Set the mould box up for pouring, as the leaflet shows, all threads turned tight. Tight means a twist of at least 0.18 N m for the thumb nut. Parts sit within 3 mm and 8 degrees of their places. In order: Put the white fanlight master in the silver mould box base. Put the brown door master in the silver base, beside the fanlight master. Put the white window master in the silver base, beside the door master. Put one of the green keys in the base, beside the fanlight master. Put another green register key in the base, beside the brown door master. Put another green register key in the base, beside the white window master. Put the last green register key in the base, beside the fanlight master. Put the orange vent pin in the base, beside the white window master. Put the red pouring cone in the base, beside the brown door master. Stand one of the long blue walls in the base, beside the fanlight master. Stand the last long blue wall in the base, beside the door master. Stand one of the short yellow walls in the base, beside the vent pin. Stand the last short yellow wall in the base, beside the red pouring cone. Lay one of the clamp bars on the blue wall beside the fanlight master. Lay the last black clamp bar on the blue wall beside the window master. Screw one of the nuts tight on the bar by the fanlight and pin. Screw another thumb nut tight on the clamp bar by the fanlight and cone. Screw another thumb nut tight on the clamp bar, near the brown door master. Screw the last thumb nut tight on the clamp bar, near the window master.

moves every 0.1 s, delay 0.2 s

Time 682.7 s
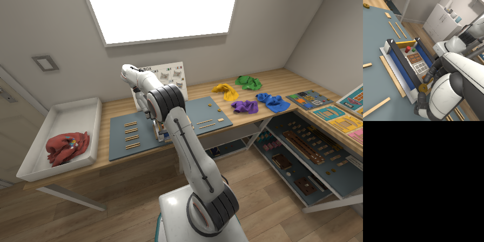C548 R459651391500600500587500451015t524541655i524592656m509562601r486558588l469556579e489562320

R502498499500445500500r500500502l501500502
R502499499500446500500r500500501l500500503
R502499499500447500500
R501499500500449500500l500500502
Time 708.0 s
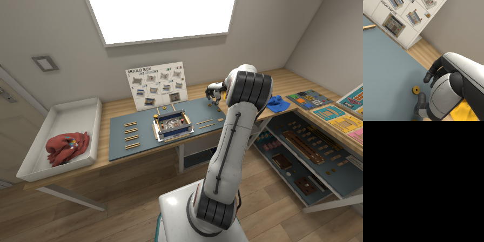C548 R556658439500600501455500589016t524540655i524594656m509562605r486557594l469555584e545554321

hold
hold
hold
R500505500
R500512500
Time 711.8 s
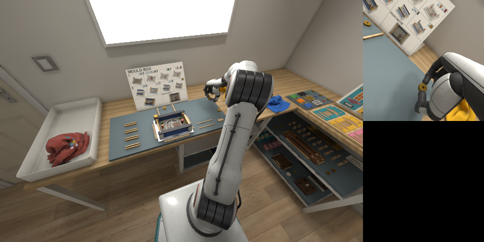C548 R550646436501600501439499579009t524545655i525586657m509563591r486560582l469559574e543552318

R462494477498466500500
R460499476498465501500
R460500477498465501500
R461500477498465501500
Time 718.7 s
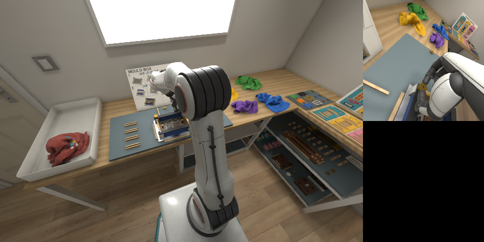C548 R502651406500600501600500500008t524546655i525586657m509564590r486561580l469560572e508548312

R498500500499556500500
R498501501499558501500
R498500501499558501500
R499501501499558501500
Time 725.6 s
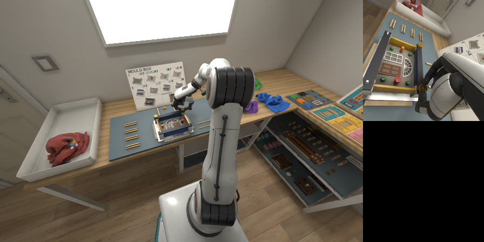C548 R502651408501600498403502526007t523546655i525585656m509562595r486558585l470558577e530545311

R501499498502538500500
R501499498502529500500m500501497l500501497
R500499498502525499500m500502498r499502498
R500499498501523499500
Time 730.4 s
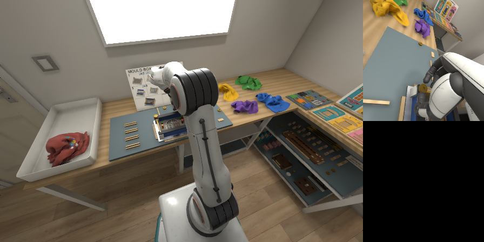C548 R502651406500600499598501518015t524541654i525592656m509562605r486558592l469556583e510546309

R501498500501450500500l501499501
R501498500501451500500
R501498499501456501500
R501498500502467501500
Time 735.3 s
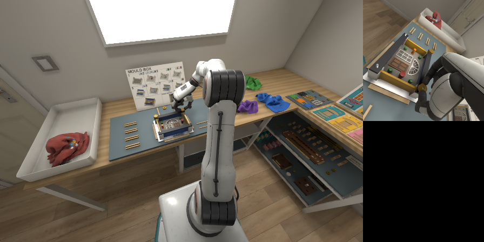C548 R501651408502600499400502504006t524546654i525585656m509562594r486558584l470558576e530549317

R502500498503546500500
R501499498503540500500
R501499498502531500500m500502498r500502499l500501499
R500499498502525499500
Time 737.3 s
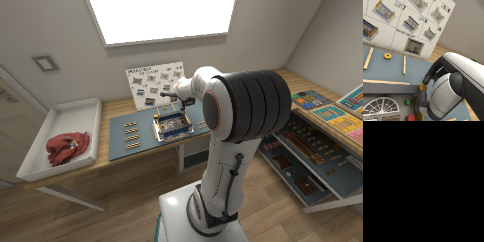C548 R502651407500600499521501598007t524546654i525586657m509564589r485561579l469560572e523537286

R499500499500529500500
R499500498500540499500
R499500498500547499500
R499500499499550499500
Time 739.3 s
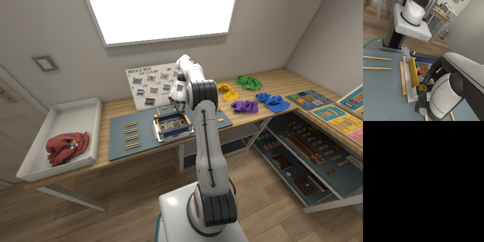C548 R501651406501600500489500401011t524544654i525588657m509564589r485561579l469560572e516571340

R501499497500444500500t501498501m500499508r500497508l501497507
R501498497500441499500i500501500m500500508r500498505l502496508
R502498498500442498500t500501500m500500508r500498509l501497506
R502498499500443498500m500499507r500499507l500500502
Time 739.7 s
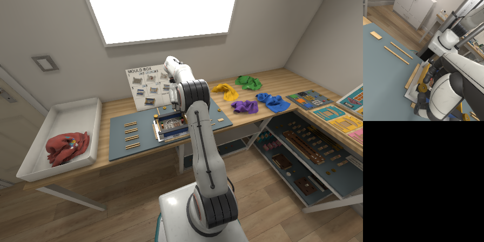C548 R502651406499600500555501417017t524540655i524593657m509563596r485559585l469558578e508564332

R502498500500444499500m500498506r500499506l501500503
R501498500501445499500m500500502
R501498499501446499500m500500502l501500502
R501498499501447500500l501499501
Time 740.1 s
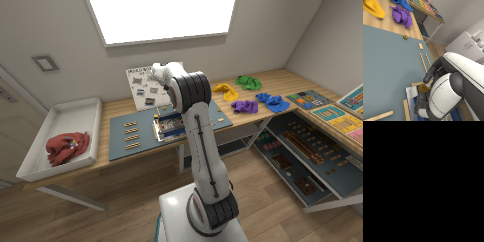C548 R502651406499600499599500486015t524540655i524593657m509562604r486557593l469556583e508550315

R502498500501449500500
R502498500501450500500
R501498500501451501500
R500498500501455501500
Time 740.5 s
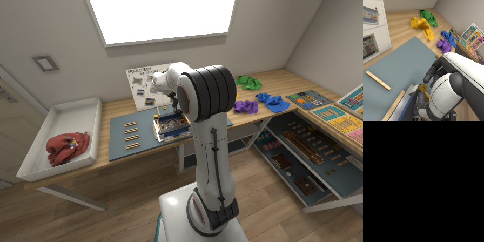C548 R502651406500600498574501567015t524540655i524593657m509562605r486557594l470555584e516540297

R501498500502466501500
R501498500502476501500
R500498500501480501500
R500499500501481500500
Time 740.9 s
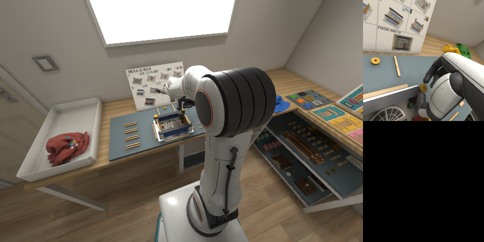C548 R502651407500600499534501594015t524540655i524593657m509562605r486557594l470555584e522537287

R501499500501481501500
R501499499500482501500
R501499500500483501500
R500499500500484501500
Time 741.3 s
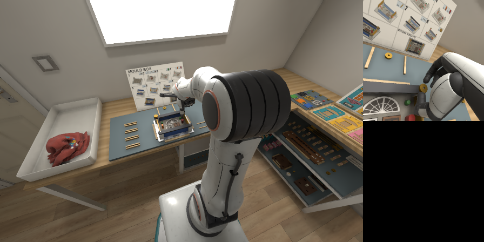C548 R502651407501600500506500600015t524540655i524593657m509562605r486557594l470555584e524536286

R500499501500485501500
R501499500500485501500
R501499500500485501500
R500499500500485501500
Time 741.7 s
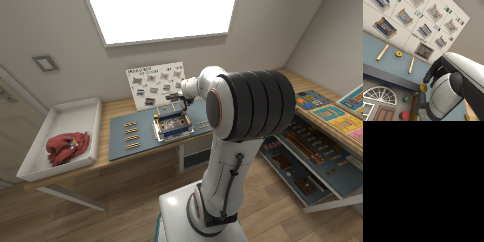C548 R502651407501600500479501598015t524540655i524593657m509562605r486557594l470555584e525536287

R500499500500485501500
R500499500500484501500
R500500500500481501500
R500500500500478501500
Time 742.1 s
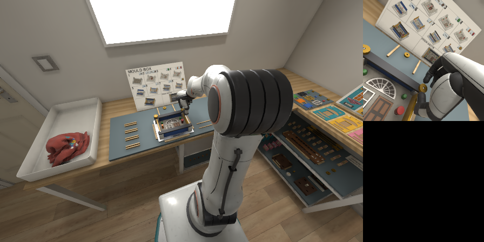C548 R502651407501600500461501592015t524540655i524593657m509562605r486557594l470555584e526537289

R500499501501477501500
R500499500500477500500
R500500499499473500500
R500500499499464501500
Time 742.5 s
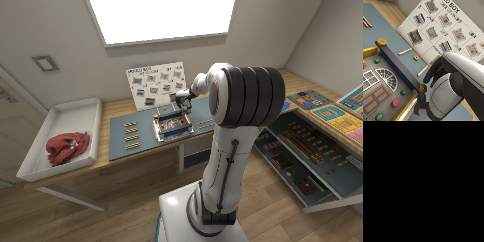C548 R502651408501600501433500574015t524540655i524593657m509562605r486557594l470555584e528539296

R500500500499458501500t500502500i500498500
R500500500499454500500t500502499i500498499
R500501499499451500500t500501500i500498500
R500501498498450500500t500501499i500498499
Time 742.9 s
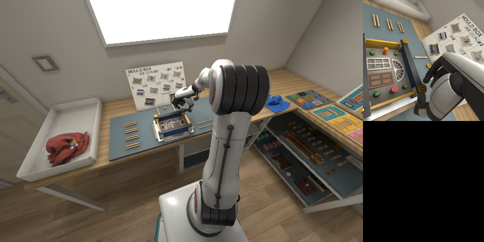C548 R501651408501600502402501519014t524542655i524591657m509562605r486557594l470555584e530545311

R500501498497449499500t501503499i501496499m500500497r500500497l500501498
R499500498497456499500t500499500i500499500m499500500r501500500l500500501
R499501499498475499500t500500501r500500501l500500501
R501500499498492499500i500502501m500500502
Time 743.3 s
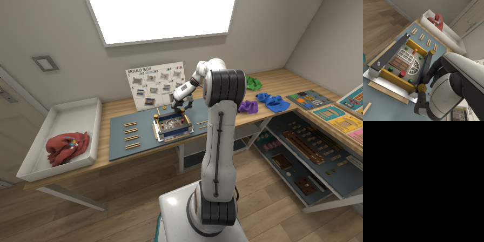C548 R501651408500600502411501455010t525544654i525589656m509562604r486557592l470556583e528558329

Ri500501500
R501500499
hold
Rt500502500i500499500
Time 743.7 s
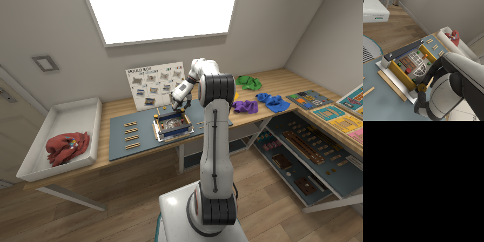C548 R501651408500600501418500443012t524543655i525591657m509562605r486557594l469555585e527560331

Rt500505500i500495500
hold
Rt500499500i500495500
Rt500500499i500499499
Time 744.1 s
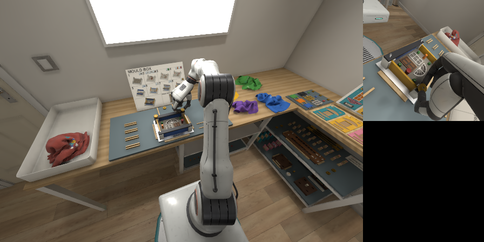C548 R501651408500600500418500443008t524545655i525587657m509562605r486557594l469555585e527560331

Rt501503498i501497498m500500498r500500498l501500498
Rt501507497i501495497m500499495r500500496l501501496
Rt501507497i501493497r500500496
R500499499500501500500t501507497m500500495r500500496l501501496
R501499498500514500500m500500495r500500496l501501496
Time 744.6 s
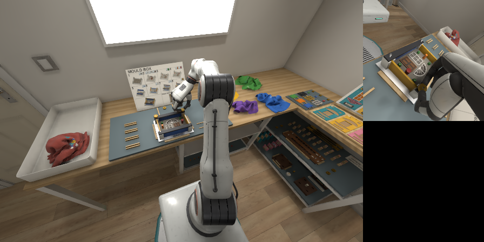C548 R501651407500600500418500443006t525546654i525586656m509561601r486557590l470556581e527560331

R501499498500533500500t500507498i501494498r500501496
R501499499501546500500m500500496r500501496l500501497
R502499499501550500500t501507498m500500496r500501496l500501497
R502499498502550500500
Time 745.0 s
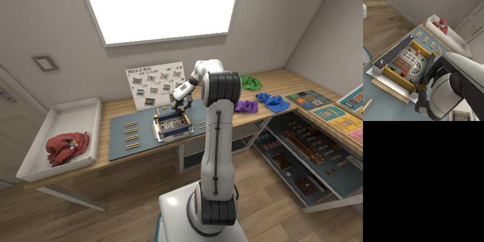C548 R501651407501600499402501482006t524546654i525585656m509561596r486558586l470557577e529553322

R502499498502548500500m500501496r500501496l500501497
R501499498502547500500
R501499498502542500500
R501499498502533500500t502507497m500502498r499502499l500501499
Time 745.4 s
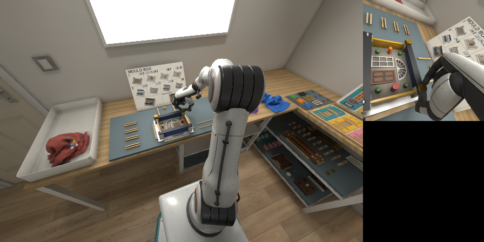C548 R502651408501600498414502551007t523546654i525585656m509562591r486558581l469559573e529542304

R500499498502525499500
R500499498502523499500
R500499498501523499500r500502499
R500499498501521499500
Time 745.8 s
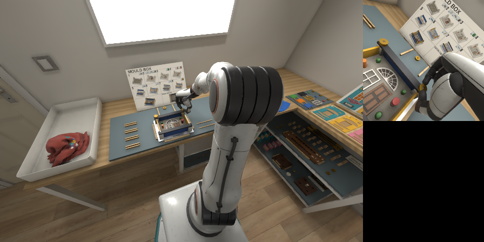C548 R502651407500600499444501583007t524546654i525586656m509564589r486560580l469560572e527538293

R500500498501518499500
R500500498501516499500
R500500498500515499500
R500500498500515499500
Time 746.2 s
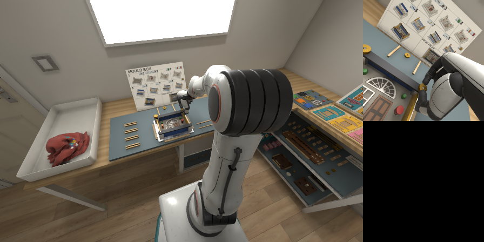C548 R503651407500600500472500596007t524547654i525586657m509564589r486561579l469560572e526537288

R500500498500515499500
R500500498500515499500
R500500498501515499500
R500500498501516499500
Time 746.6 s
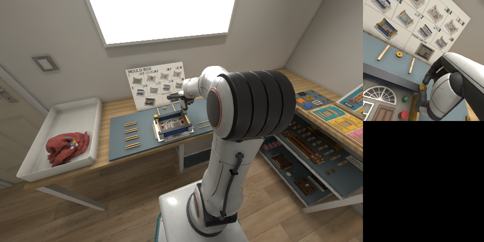C548 R502651407499600499494501600007t524547654i525586657m509564589r486561579l469560572e525536286

R500500498500517499500
R500500499500518499500t502506498i502492496
R500500499500519499500
R500499499500519499500
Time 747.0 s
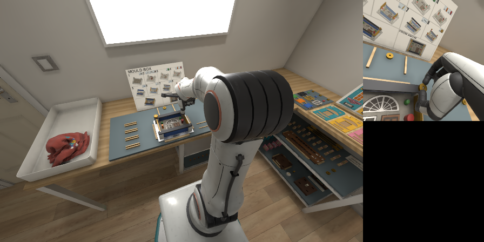C548 R502651407499600500517501599007t524547654i525586657m509564589r486561579l469560572e523536286

R499499499500519499500
R499500498500527499500
R499500498500539499500
R499500498500546499500
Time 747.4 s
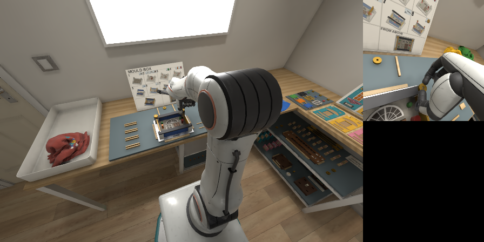C548 R502651406499600499548501588007t525547654i526586656m509564589r486561579l469560572e521537289

R498500499500549499500
R498500499500551499500
R498500499499551499500
R499500499499552499500
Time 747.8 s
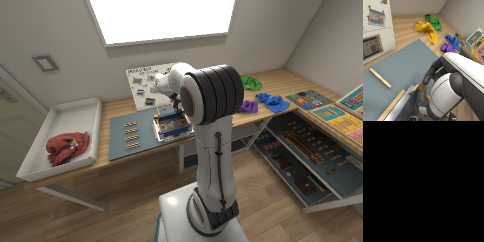C548 R502651406499600501597500525007t525547654i526586656m509564589r486561579l469560572e512543304

R499500499499554500500
R499500500499555500500
R499500500499556500500
R499501500499557501500
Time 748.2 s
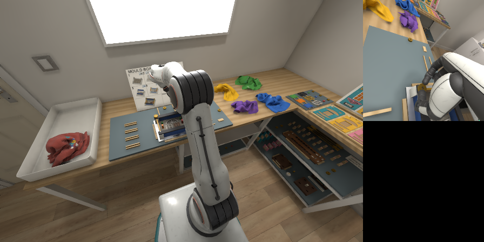C548 R502651406501600501585500448007t525546654i526585656m509564589r486561579l469560572e506556323

R499501501499559501500
R500501501499558501500t501506498
R500501501500555501500t500503499i500497498
R501501500500547501500t500500501i500500501
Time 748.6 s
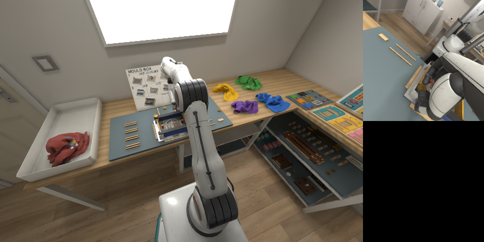C548 R501651406502600500526500403007t525546654i526585656m509564589r486561579l469560572e511570338

R501500500500540502500t500499500i500501500
R501500499500514502500t501498500i500502500
R501500498500481502500t501498500i500503500
R499500498501461501500t501497500i500504500
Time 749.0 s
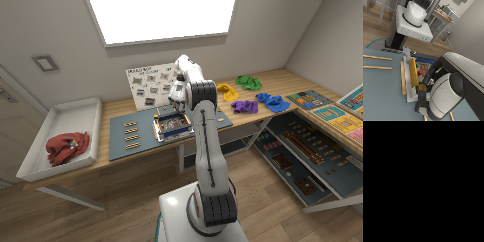C548 R501651406501600499475500403010t525544654i526586656m509564589r486561579l469560572e518570340

R500500498501451500500t499496500i499505500m500498507r500500504l500500503
R501499498500445499500m500499508r500497508l501497507
R501499498499442499500t499499500m500500508r500498505l502495506
R501499498499441499500m500500508r500497508l501497506
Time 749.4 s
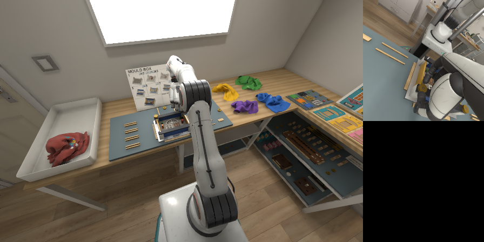C548 R502651406499600501542501409015t525540654i525592656m509563595r486560583l469559576e510568336

R502498498500442499500m500499507r500498506l500501504
R502497499501443499500m500499506r500499506l500501504
R502498500501445499500
R501498500501446499500r500500502
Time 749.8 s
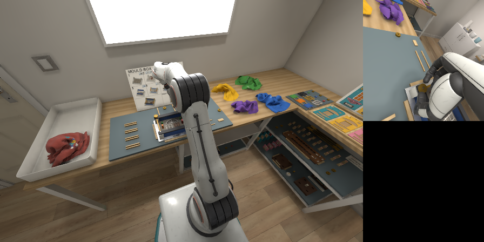C548 R502651406499600499596501472015t524540654i525592656m509562604r486557592l469557582e507554320

R501498500501447499500l501499501
R501498500501448500500
R501498500501449500500
R501498500501451500500l500500501
